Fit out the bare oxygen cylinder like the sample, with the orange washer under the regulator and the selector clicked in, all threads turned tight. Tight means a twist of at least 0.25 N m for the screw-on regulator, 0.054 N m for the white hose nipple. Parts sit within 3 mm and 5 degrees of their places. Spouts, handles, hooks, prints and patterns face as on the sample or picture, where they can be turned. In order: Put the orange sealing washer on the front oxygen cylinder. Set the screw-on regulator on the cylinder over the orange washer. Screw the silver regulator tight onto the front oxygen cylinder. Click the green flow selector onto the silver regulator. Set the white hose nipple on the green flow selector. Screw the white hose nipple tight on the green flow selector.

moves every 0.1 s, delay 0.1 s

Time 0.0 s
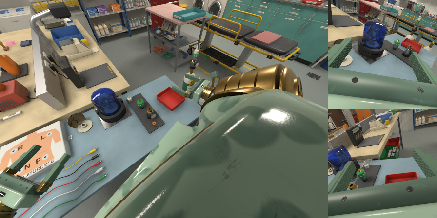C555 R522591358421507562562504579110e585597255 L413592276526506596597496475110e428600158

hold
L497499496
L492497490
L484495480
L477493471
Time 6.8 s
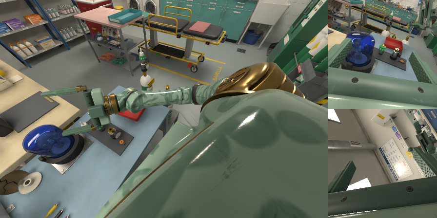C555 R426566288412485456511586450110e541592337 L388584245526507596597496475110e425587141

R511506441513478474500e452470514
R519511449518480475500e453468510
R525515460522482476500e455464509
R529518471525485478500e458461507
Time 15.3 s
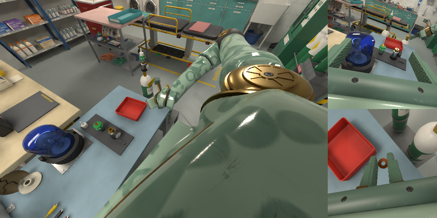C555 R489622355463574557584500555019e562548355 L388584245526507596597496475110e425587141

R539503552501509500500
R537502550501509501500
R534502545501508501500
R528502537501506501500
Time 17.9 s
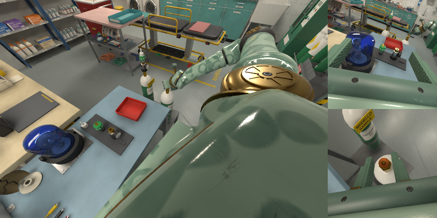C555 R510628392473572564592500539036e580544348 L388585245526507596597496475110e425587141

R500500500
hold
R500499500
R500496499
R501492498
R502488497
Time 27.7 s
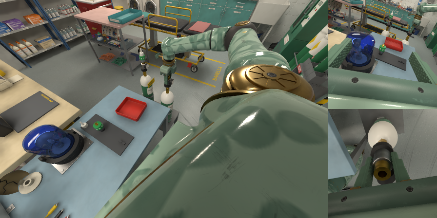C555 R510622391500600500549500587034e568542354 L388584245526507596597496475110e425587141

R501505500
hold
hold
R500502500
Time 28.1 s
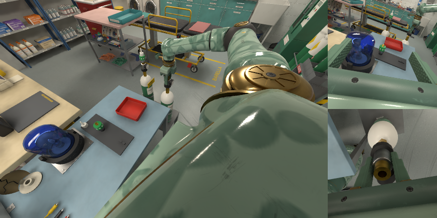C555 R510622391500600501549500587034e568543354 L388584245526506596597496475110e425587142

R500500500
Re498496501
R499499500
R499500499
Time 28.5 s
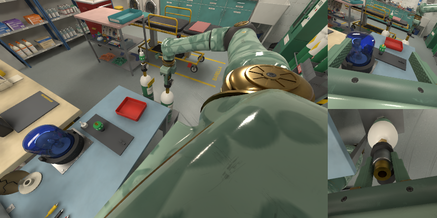C555 R510622391500600500549500587034e568542354 L388584245526507596597496475110e425587141

R500500498
R501500498
R502500498
R502500499
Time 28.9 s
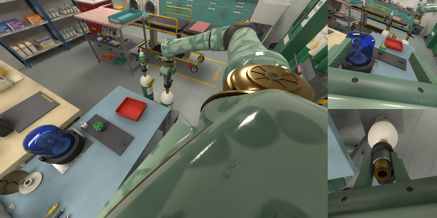C555 R510622390500600501549499587034e568542354 L388585245526507596597496475110e425587141

R502500500
R502500501
R501500502
R500501502
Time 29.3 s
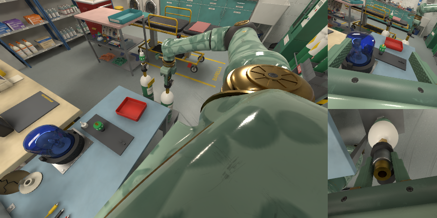C555 R511622390499600500549500587034e568542354 L388585245526507596597496475110e425587141

R498500501
R498498500
R498497499
R498498498
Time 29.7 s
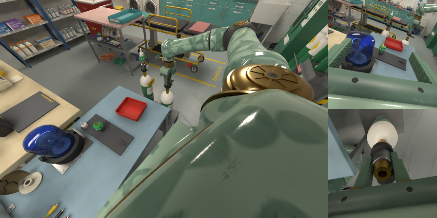C555 R511623391500600500549500587034e567542354 L388585245526507596597496475110e425587141

R499498498
hold
R500499499
R500500499
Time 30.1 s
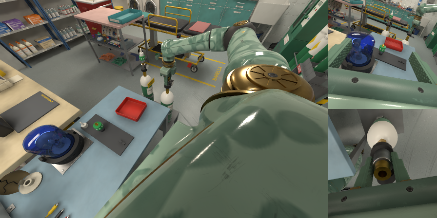C555 R510623390500600501549499587034e567542354 L388585245526507596597496475110e425587141

R500501499
hold
hold
R500499499499513500500
R500499500499528500500
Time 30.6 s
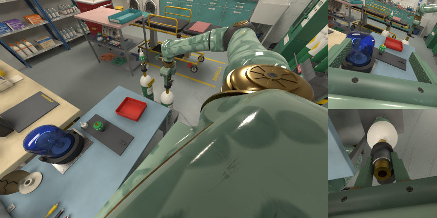C555 R511624391500600501549499587034e567542354 L388585245526507596597496475110e425587141

R500499500499541500500
R500499499499549500500
R500499499499553500500
R500499499499554500500
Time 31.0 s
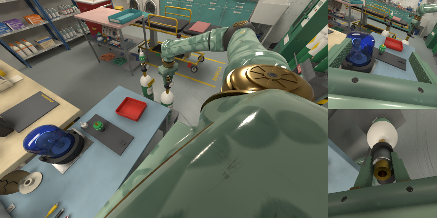C555 R511624391500600501587499550034e567542354 L388585245526507596597496475110e425587141

R500499499499554500500
R499499499499554500500e498496501
R499499499500554500500
R499499500500555500500
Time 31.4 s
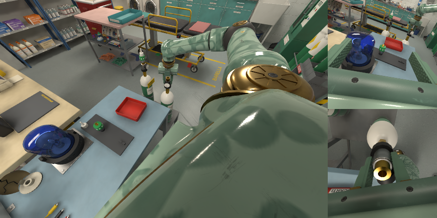C555 R511624391501600501597500475034e567542354 L388585245526507596597496475110e425587141

R499498500500554500500
R500498500500554500500
R499498500500554500500
R499498500500554500500e498496501
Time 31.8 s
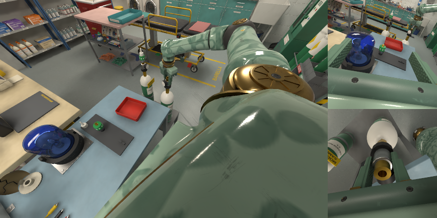C555 R511623391501600500551500414034e567541354 L388584245526507596597496475110e424587141

R499498500500554500500
R499498500500555500500
R499498500500555500500
R499498500500554500500
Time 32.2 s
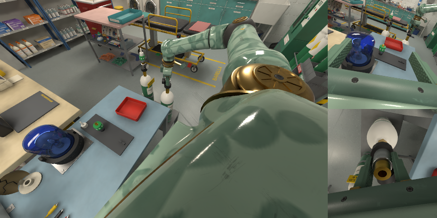C555 R511623391501600500476500403034e566540354 L388584245526507596597496475110e425587141

R499498500500554500500e498497501
R499498500500554500500
R500498500500554500500
R500498501500554500500
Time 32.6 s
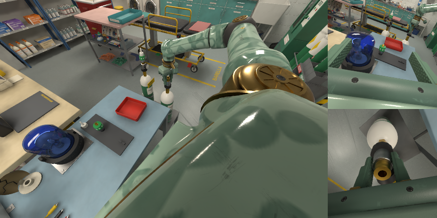C555 R511623390500600500415500448034e566539355 L388584245526507596597496475110e424587141

R500498501500554500500e496496502
R500498501500555500500
R500498501500555500500
R500498500500554500500
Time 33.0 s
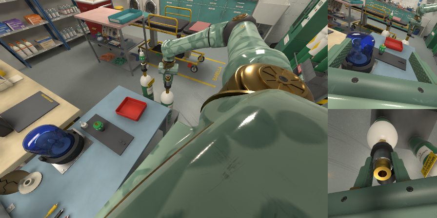C555 R511624391500600500403500523034e566538355 L388584245526507596597496475110e425587141

R500498500499554500500
R500498500499553500500
R500498500499548500500
R500498500499540500500
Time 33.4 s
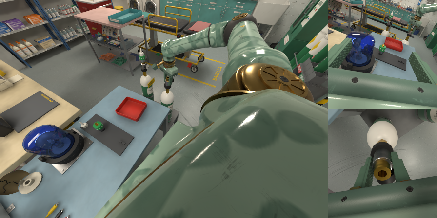C555 R511624391500600500447500585034e566538355 L388584245526507596597496475110e425587141

R500498500499528500500
R500499500499516500515
R500499500499507500500
hold
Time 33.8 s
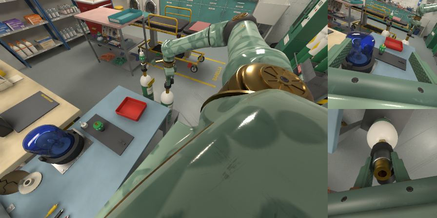C555 R511624391500600500487499599042e566538355 L388584245526507596597496475110e425587141

hold
R501500499500500500500
hold
R500497500
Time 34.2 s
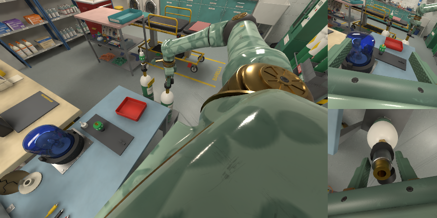C555 R511623391500600500489500599049e565538355 L388584245526507596597496475110e425587141

R500490500
R500484500
R500481499
R500482500500498500490
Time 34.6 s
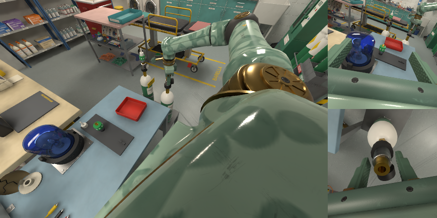C555 R511620391500600500489500599049e567537354 L388584245526507596597496475110e425587141

R500488500500487500500
R500495500500473500500
R501499499500458500500
R501500500500449500500
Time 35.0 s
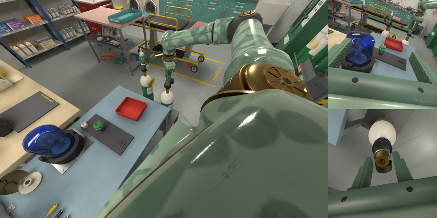C555 R510615391500600500471500596039e568536354 L388584245526507596597496475110e425587141

R500500500500445500500
R500500500500444500500
R500500499500443500500
R501500499500444500500e500499500
